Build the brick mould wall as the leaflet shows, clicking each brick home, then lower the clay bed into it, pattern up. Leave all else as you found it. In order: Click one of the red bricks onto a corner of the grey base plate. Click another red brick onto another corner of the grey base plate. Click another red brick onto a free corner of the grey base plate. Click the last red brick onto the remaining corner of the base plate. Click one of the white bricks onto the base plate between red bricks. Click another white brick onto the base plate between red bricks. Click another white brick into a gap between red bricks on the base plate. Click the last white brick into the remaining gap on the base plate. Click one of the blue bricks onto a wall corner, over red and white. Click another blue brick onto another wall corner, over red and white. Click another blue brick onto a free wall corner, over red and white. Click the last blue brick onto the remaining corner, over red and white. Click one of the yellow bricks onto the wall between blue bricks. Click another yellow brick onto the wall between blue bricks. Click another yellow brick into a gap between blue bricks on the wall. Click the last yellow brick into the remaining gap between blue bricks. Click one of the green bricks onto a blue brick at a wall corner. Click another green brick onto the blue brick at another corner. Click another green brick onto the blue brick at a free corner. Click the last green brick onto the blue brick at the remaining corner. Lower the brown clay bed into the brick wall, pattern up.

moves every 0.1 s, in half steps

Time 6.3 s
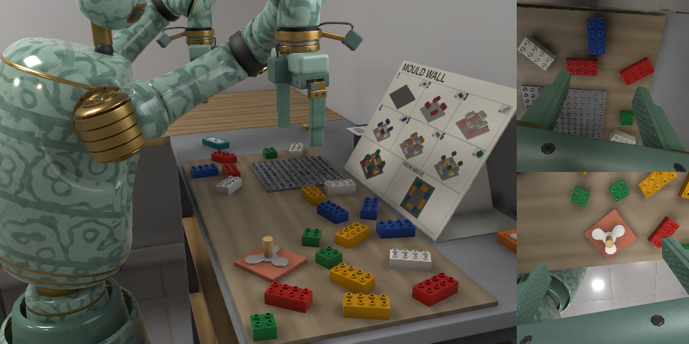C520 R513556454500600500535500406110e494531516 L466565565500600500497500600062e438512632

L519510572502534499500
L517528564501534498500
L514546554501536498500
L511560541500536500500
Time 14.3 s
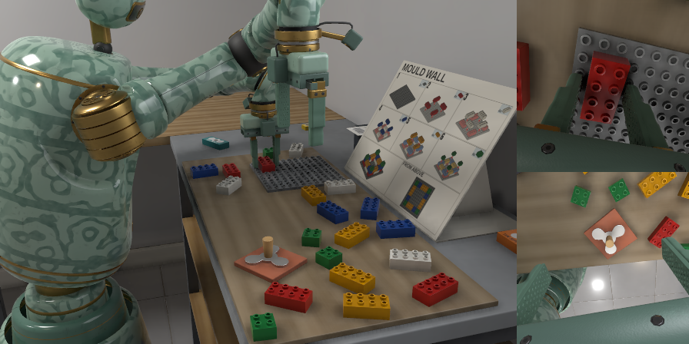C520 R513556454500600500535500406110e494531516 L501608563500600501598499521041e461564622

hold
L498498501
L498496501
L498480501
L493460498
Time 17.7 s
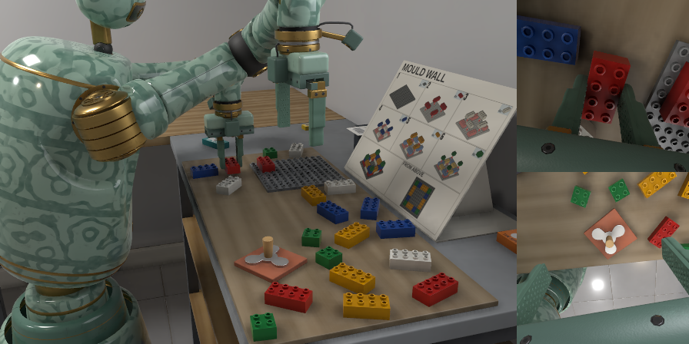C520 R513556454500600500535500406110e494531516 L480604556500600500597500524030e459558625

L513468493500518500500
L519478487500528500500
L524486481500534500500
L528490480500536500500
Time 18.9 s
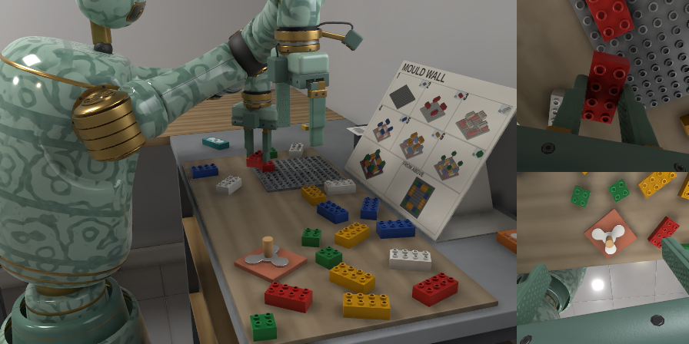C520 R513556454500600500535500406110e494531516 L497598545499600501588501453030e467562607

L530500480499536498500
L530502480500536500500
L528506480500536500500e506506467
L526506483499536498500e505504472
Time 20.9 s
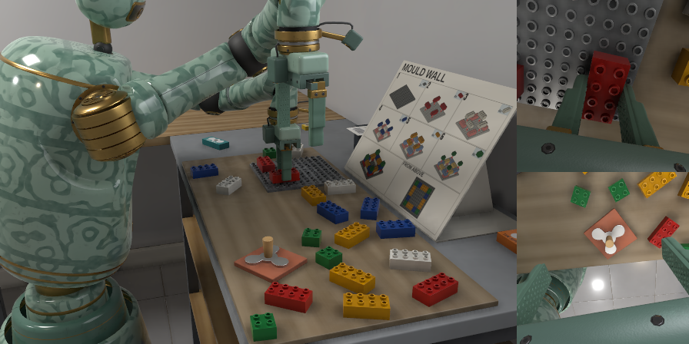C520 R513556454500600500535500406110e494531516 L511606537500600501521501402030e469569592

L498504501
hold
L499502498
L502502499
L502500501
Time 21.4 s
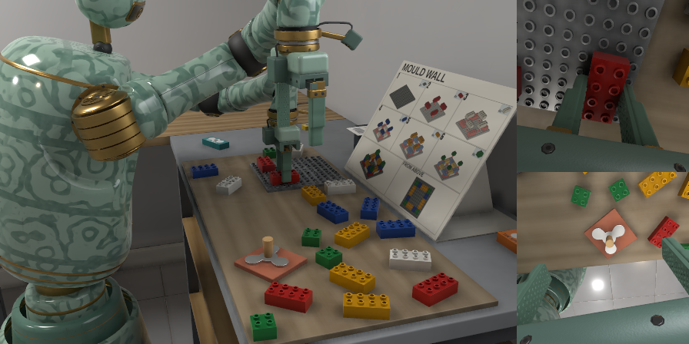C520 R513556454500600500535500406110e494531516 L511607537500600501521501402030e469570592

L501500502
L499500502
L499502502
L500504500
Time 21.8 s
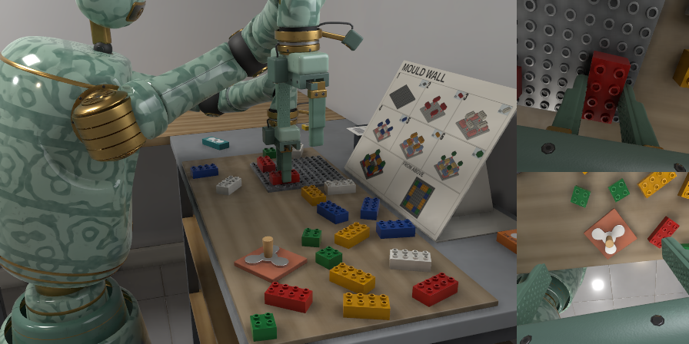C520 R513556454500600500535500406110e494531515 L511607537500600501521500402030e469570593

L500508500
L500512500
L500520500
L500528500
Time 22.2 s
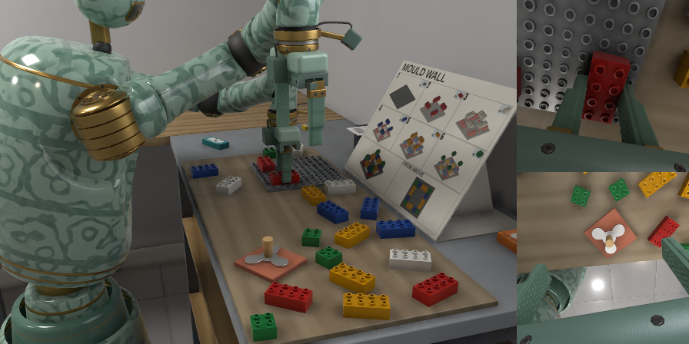C520 R513556454500600500535500406110e494531516 L511607537501600501521501402030e469570593

L500526500
R502500499 L500522500
L500514500
L500504500
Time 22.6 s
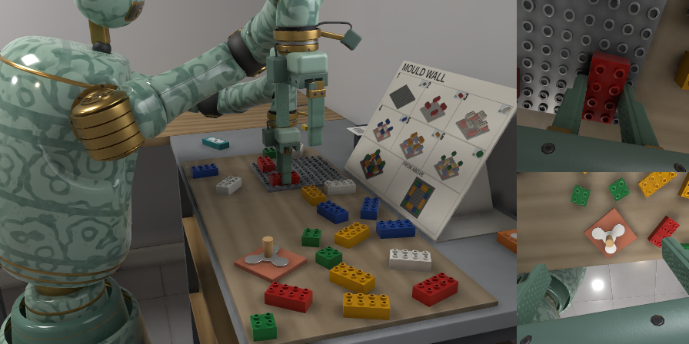C520 R513556454500600500535500406110e494531516 L511608537501600501521501402030e469571592

L500502500
hold
hold
hold
L500502500501500502511
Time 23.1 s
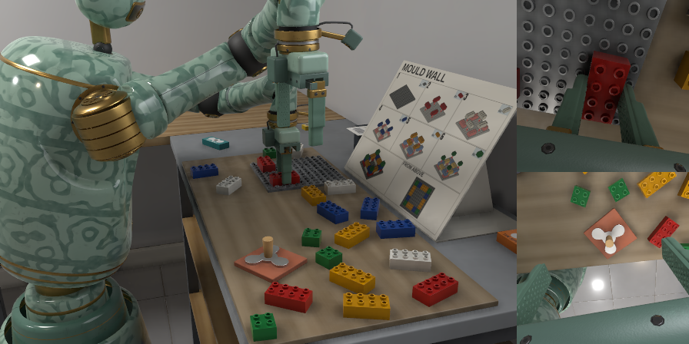C520 R513556454500600500535500406110e494531515 L511608537501600501521501402030e469570593

hold
hold
hold
L498494499
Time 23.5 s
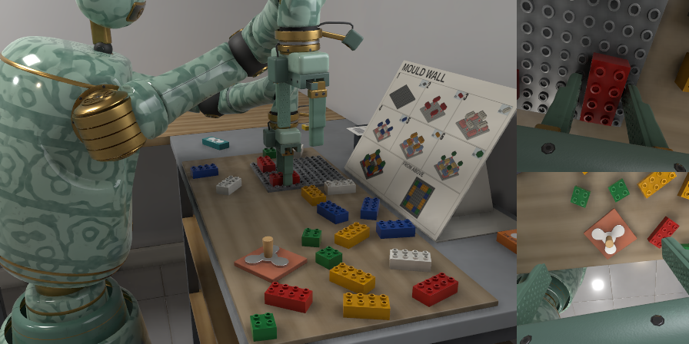C520 R513556454500600500535500406110e494531515 L511608537500600501521501402041e469570592

L498478499
L498458499
L498436501
L498422501
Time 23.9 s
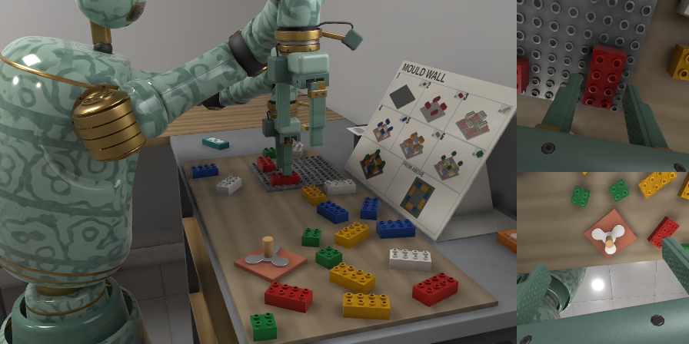C520 R513556454500600500535500406110e494531515 L511600537500600501521501402041e470564593

L500428500
L499444498
L498470499
L498490501
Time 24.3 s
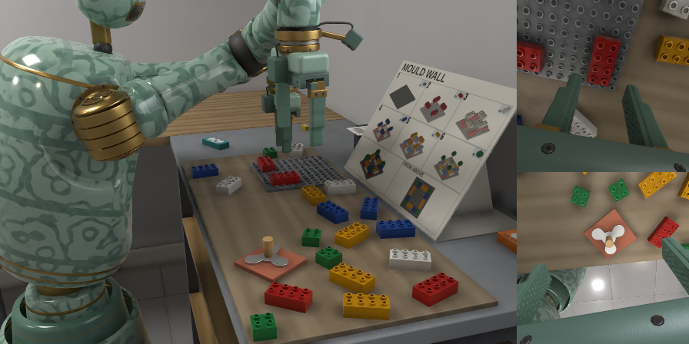C520 R513556454500600500535500406110e494531515 L511588537500600501521501402041e471554592

hold
hold
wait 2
R500500500 L500502500
R500502500e500502500 Le497510497
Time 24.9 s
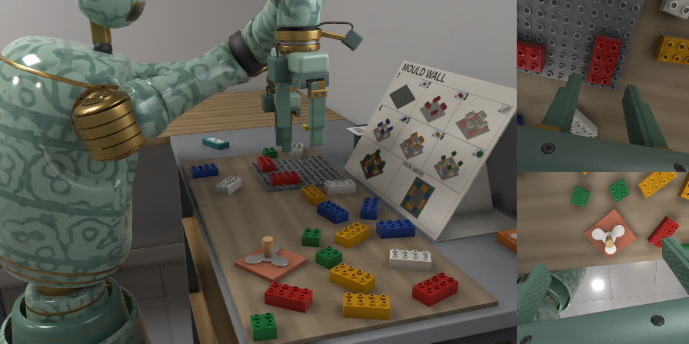C520 R513556454500600500535500406110e494531515 L511588537500600501521501402041e471554593

Re496502501 Le492506494
Re494500500 Le486498493
R496498499e494498500 L498498499e486494493
R498498499e496498499 L498498499e488496495
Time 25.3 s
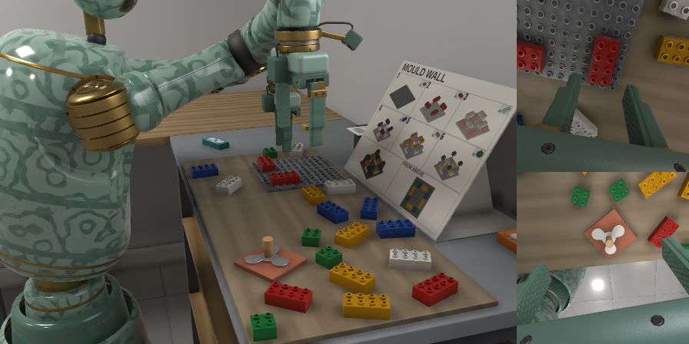C520 R513556453500600500535500406110e493531515 L511588537500600501521501402041e468554591

R500498500 Le493498498
hold
hold
hold
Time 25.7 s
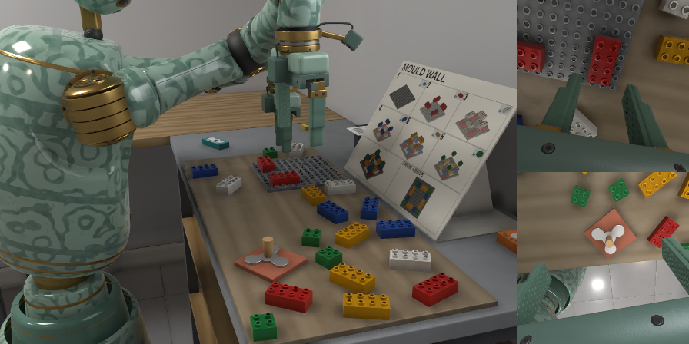C520 R513556454500600500535500406110e492531515 L511588537500600501521501402041e468553590

hold
hold
R499498498
R500496494496498501500
R501494487494494500500
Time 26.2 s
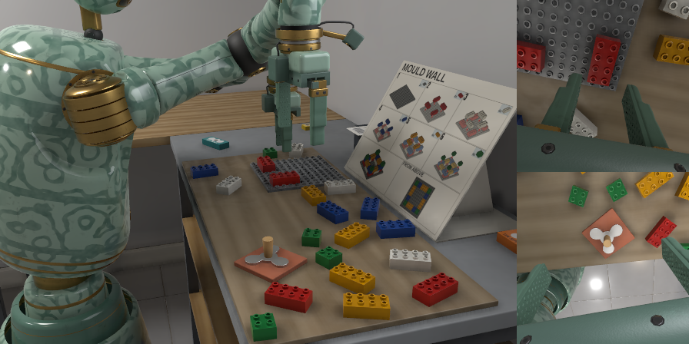C520 R513556453500600499536499407110e493531515 L511588537500600501521501402041e468553590

R499492482490492501500
R499488473486488504500e513516486
R502484468483486505500e516524483
R500482463481484507500e518526481
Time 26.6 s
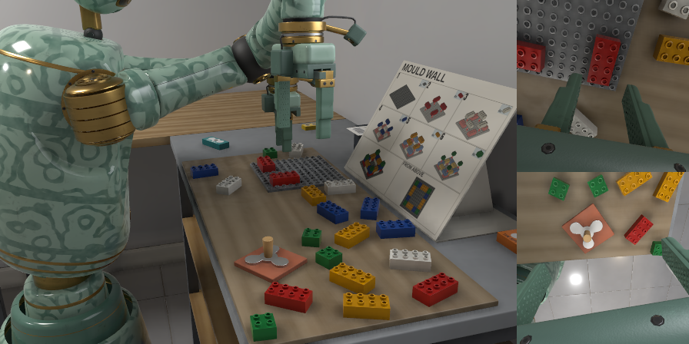C520 R514553447498599488545490411110e495534513 L511588537500600501521501402041e468553590

R500478461477480508500e519528478
R501472456474478511500e519534478
R502468454469476516500e520536474
R501462450466472521500e521540470
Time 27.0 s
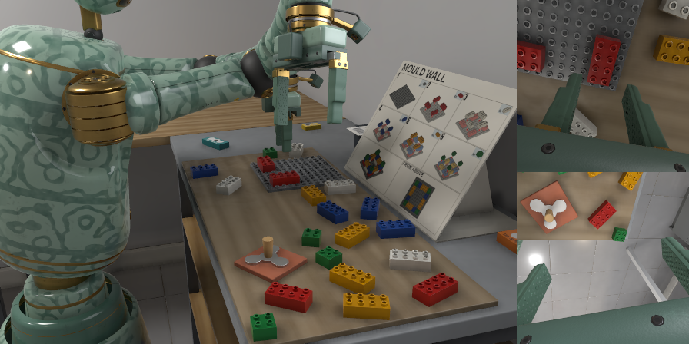C520 R515547437492594467561478423110e499540508 L511588537500600501521501402041e468553590

R502456452464470526500e520546466
R503452456461470531500e519550462
R504446462459468540500e518554458
R506440467457468549500e517558454
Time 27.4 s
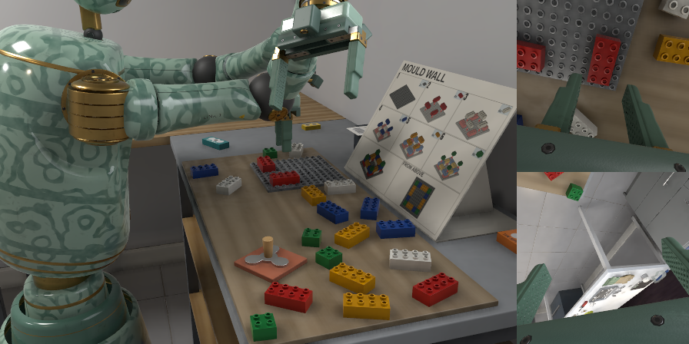C520 R516537429481577439582478447110e503550500 L511588537500600501521501402041e468553590

R508434475455470555500e513560449
R509430485452476562500e510564444
R505426497451486567500e506564436
R500424508449500565500e503562427
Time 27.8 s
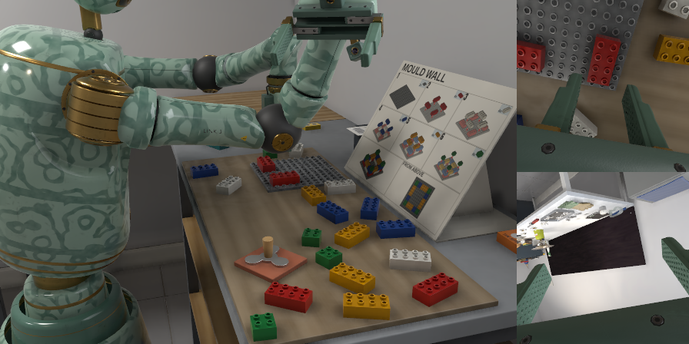C520 R518522426465538414593503464110e506563488 L511588537500600501521501402041e468553590

R487420522443514559500e501558417
R470416541436530548500e496552406
R453416564428544534500e492540392
R441428588422552517500e486528386
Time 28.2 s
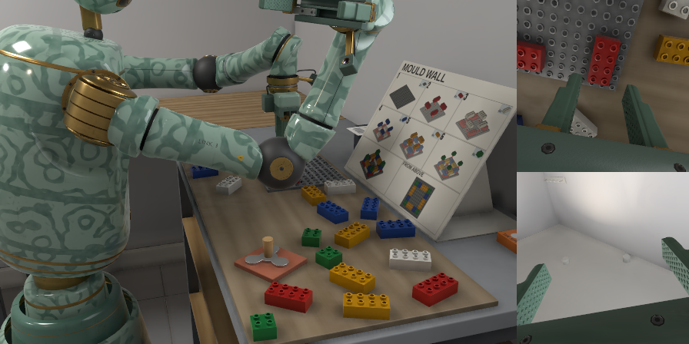C520 R511505436441483421579507439110e505573469 L511588537500600501521501402041e468553590

R436450608414554502500e481518381
R440478624407552494500e474508379
R450512631404548490500e466498381
R463546632398544492500e458490379
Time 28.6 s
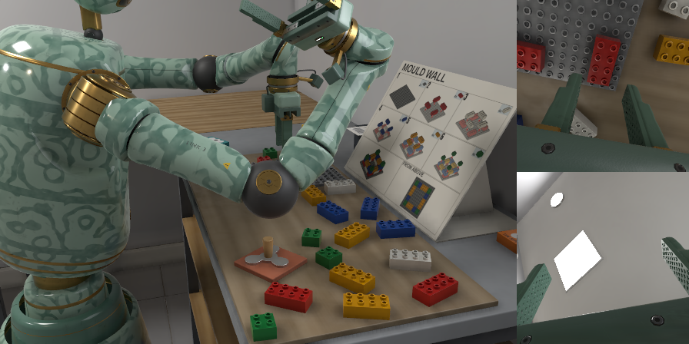C520 R499503463419449472553457427110e500576445 L511588537500600501521501402041e468553590

R476574626394540497500e447482379
R489586615390538508500e441474385
R504576600397538523500e437468397
R520552584412534536500e443468416
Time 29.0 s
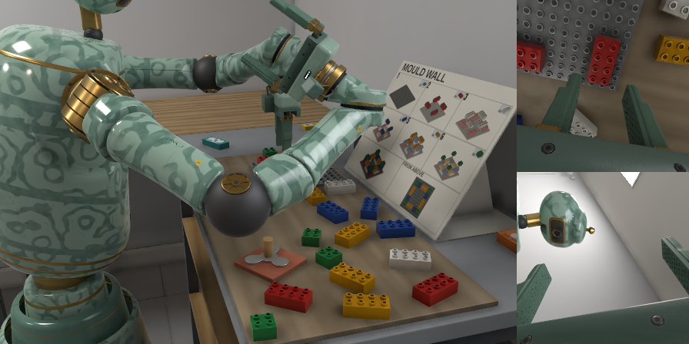C520 R498519485426443535545419464110e489571421 L511588537500600501521501402041e468553590

R535524569429530544500e453468438
R549510559440528553500e458470449
R559506551446528562500e459470455
R570510544452528569500e460468459
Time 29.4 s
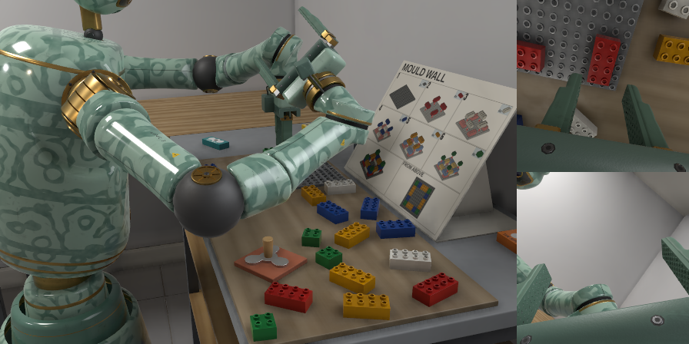C520 R510522498460444572572431486110e480565410 L511588537500600501521501402041e468553590

R576516536455528574500e461464463
R579528527461526579500e462460465
R581542518466528583500e465460470
R583556507469532587500e464460472
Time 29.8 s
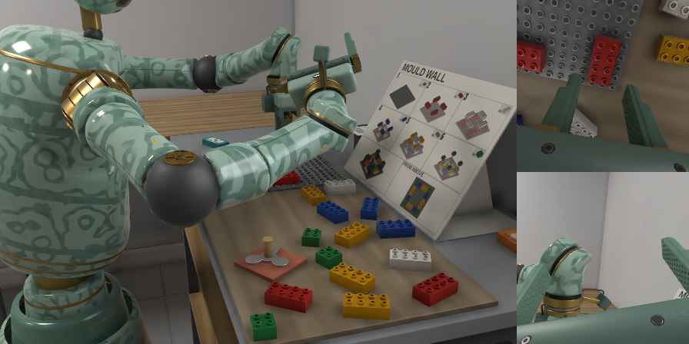C520 R527530503506457590596477483110e473558403 L511588537500600501521501402041e468553590

R576568496472534588500e467458478
R568578484476536589500
R561588471480540588500
R549594460484544587500
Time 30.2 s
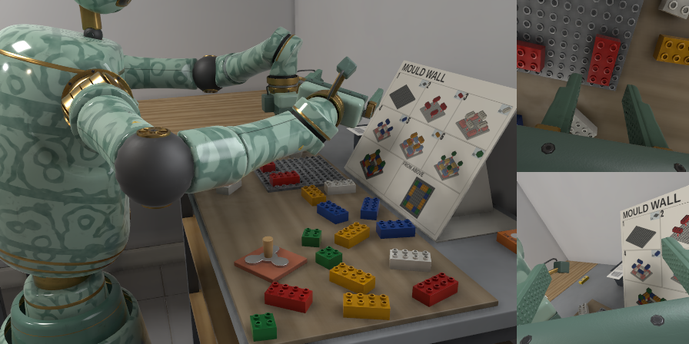C520 R541547499547491588585532458110e466549398 L511588537500600501521501402041e468553590

R538596449487546584500
R527594437490550579500
R518588427495554576500
R510576421498556571500
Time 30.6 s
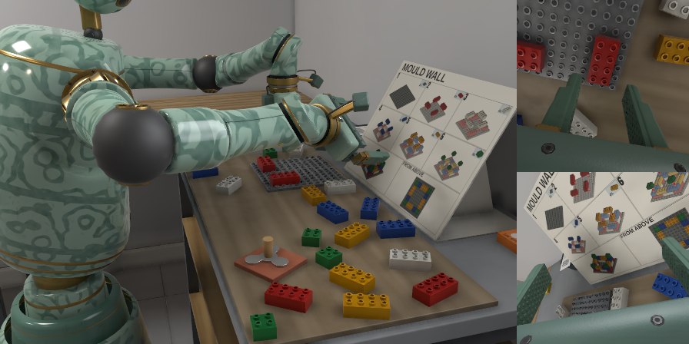C520 R547567486569531565534566433110e461541397 L511588537500600501521501402041e468553590

R501564419499556565500
R496552414497554559500e489482499
R489540412493548552500e489488499
R481530412490540546500e487492497
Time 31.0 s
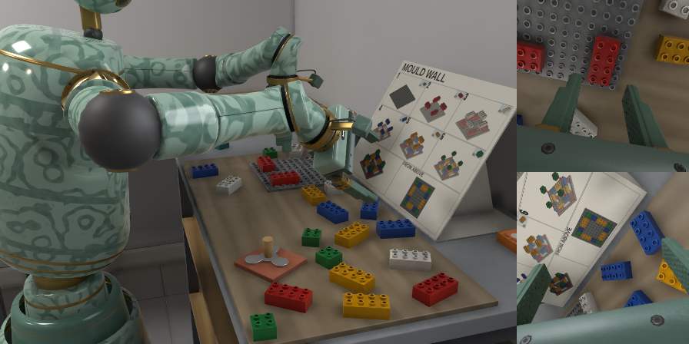C520 R546578468568563537479566428110e458536396 L511588537500600501521501402041e468553590

R470522411484532541500e482496494
R462516413479522539500e480496493
R455510417479514537500e480494495
R450508420479508537500e481490497
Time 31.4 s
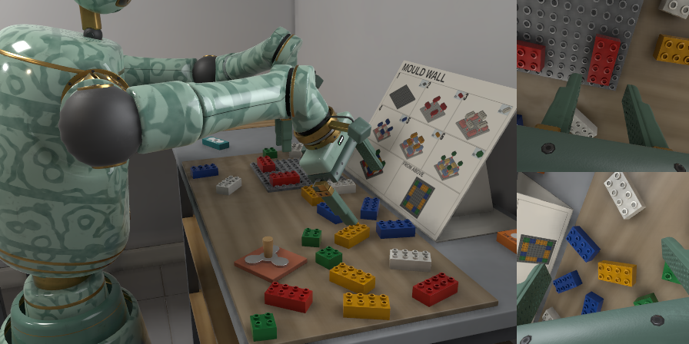C520 R538582449552584517452545425110e453535395 L511588537500600501521501402041e468553590

R447502423478502535500e478492495
R444496430480498532500e478494495
R442492437483496531500e478496495
R443490443487492528500e481496497
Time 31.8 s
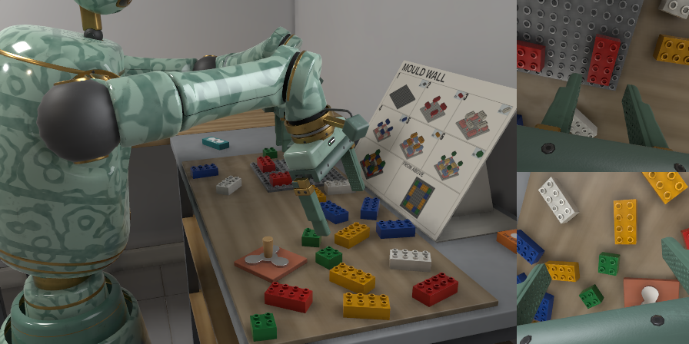C520 R527582435531595505445522420110e448533394 L511588537500600501521501402041e468553590

R447488450488490526500e481496497
R449488458490490525500e482498496
R453488463494490522500e485500498
R458486468497488519500e485500498
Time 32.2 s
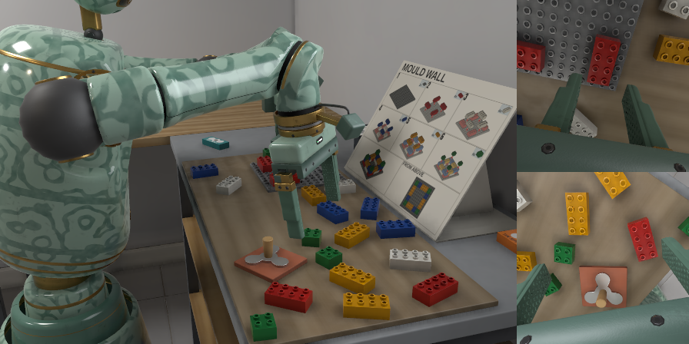C520 R516579426514599501448508415110e444532393 L511588537500600501521501402041e468553590

R461486471496488518500e485500498
R466488474498490515500e489500499
R472490481499490513500e489500499
R475490484498492509500e489500499
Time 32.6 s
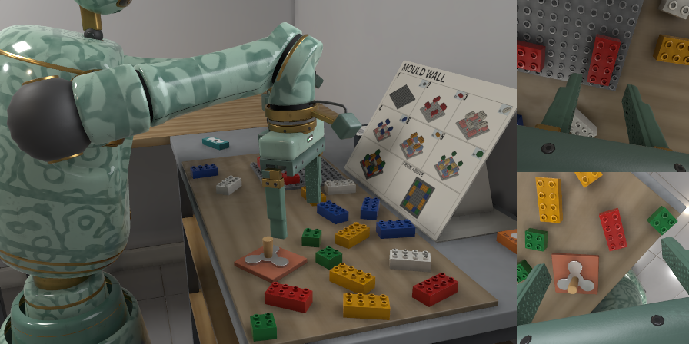C520 R510577420504600500455502411110e441532393 L511588537500600501521501402041e468553590

R480492487500494506500e494500500
R485494490500494506500e496500499
R488496493
R493498498501498502500
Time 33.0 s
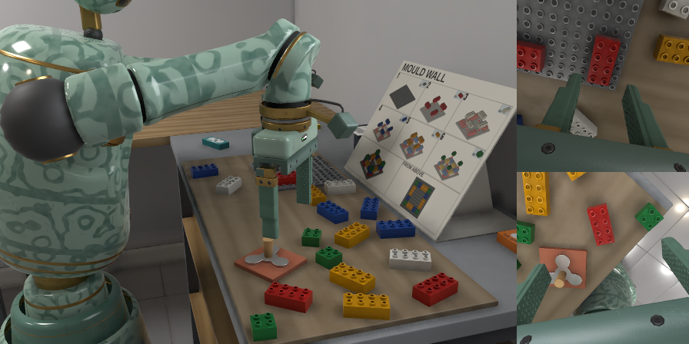C520 R507576418500600500458500409110e439532392 L511588537500600501521501402041e468553590

hold
hold
R500514500500500500460 L495486512
R500532500500500500460 L489474528
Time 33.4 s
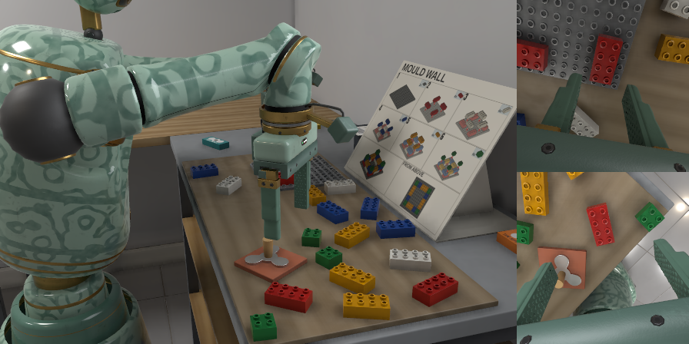C520 R507578418500600500458500409081e439532392 L510586538500600501521501402041e468553591

R498550501500500500460 L479472555
R498564499500500500472 L473478578
R498570499e497518497 L467484594
R498568501e501518498 L463490601500500500500e466486604
